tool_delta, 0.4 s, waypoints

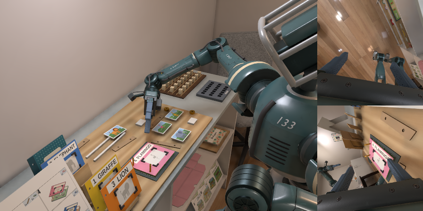R -25 722 1127, -9 43 -90, -4 90 43, 86. L 141 562 377, 0 100 0, -28 0 96, 110. Base. Camera 827, 1 49 87, 100 -2 0

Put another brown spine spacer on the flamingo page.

R529517514469463462460 L500500500 B500500500
